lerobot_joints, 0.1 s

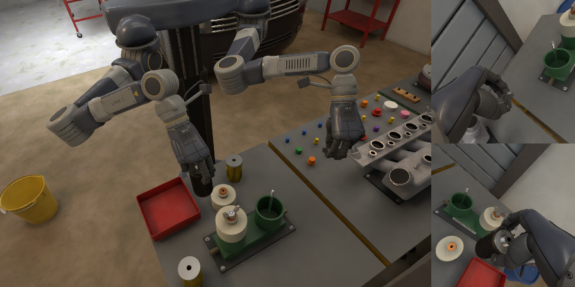R joints 58 80 -68 114 62 -89 45, 480 -211 1099, 0 0 -100, 100 8 0, 50, tips 16 13 124, 24 78 125, 6 79 125, -10 43 56, -22 41 51. L joints -41 86 75 83 -50 -89 -64, 598 131 1088, 0 0 -100, -88 47 0, 12, tips 15 -32 124, 24 -59 125, 6 -59 125, -10 -43 56, -22 -42 50. Torso joints 623. Base. Camera 880 -346 1622, -63 29 -72, 47 88 -6
{"right_j1.pos": 57.6, "right_j2.pos": 79.8, "right_j3.pos": -67.6, "right_j4.pos": 114.3, "right_j5.pos": 61.8, "right_j6.pos": -88.6, "right_j7.pos": 44.5, "right_grip.pos": 52, "right_thumb_x.pos": 15.7, "right_thumb_y.pos": 13.3, "right_thumb_z.pos": 124.3, "right_index_x.pos": 23.6, "right_index_y.pos": 77.7, "right_index_z.pos": 125.3, "right_middle_x.pos": 5.9, "right_middle_y.pos": 78.8, "right_middle_z.pos": 125.4, "right_ring_x.pos": -10.0, "right_ring_y.pos": 43.1, "right_ring_z.pos": 55.8, "right_little_x.pos": -21.6, "right_little_y.pos": 41.4, "right_little_z.pos": 51.1, "left_j1.pos": -41.3, "left_j2.pos": 86.2, "left_j3.pos": 74.5, "left_j4.pos": 82.5, "left_j5.pos": -50.0, "left_j6.pos": -89.1, "left_j7.pos": -63.7, "left_grip.pos": 12, "left_thumb_x.pos": 15.2, "left_thumb_y.pos": -32.2, "left_thumb_z.pos": 123.9, "left_index_x.pos": 23.6, "left_index_y.pos": -58.6, "left_index_z.pos": 125.2, "left_middle_x.pos": 5.7, "left_middle_y.pos": -59.5, "left_middle_z.pos": 125.2, "left_ring_x.pos": -10.2, "left_ring_y.pos": -43.2, "left_ring_z.pos": 55.9, "left_little_x.pos": -21.9, "left_little_y.pos": -41.9, "left_little_z.pos": 50.5, "t1.pos": 623.0, "forward.pos": 0.0, "left.pos": 0.0, "turn_left.pos": 0.0}

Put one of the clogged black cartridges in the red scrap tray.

{"right_j1.pos": 68.2, "right_j2.pos": 75.6, "right_j3.pos": -69.7, "right_j4.pos": 120.3, "right_j5.pos": 60.8, "right_j6.pos": -87.5, "right_j7.pos": 41.2, "right_grip.pos": 36, "right_thumb_x.pos": 16.5, "right_thumb_y.pos": 31.4, "right_thumb_z.pos": 122.0, "right_index_x.pos": 22.6, "right_index_y.pos": 69.6, "right_index_z.pos": 124.1, "right_middle_x.pos": 5.9, "right_middle_y.pos": 69.6, "right_middle_z.pos": 123.7, "right_ring_x.pos": -10.1, "right_ring_y.pos": 43.4, "right_ring_z.pos": 55.6, "right_little_x.pos": -20.9, "right_little_y.pos": 40.5, "right_little_z.pos": 52.0, "left_j1.pos": -41.3, "left_j2.pos": 86.3, "left_j3.pos": 74.4, "left_j4.pos": 82.5, "left_j5.pos": -50.1, "left_j6.pos": -89.2, "left_j7.pos": -63.7, "left_grip.pos": 0, "left_thumb_x.pos": 15.7, "left_thumb_y.pos": -42.2, "left_thumb_z.pos": 120.9, "left_index_x.pos": 22.8, "left_index_y.pos": -54.2, "left_index_z.pos": 123.7, "left_middle_x.pos": 5.5, "left_middle_y.pos": -53.3, "left_middle_z.pos": 122.6, "left_ring_x.pos": -10.5, "left_ring_y.pos": -42.6, "left_ring_z.pos": 55.7, "left_little_x.pos": -21.2, "left_little_y.pos": -41.0, "left_little_z.pos": 50.9, "t1.pos": 622.4, "forward.pos": -0.1, "left.pos": -0.1, "turn_left.pos": 0.0}
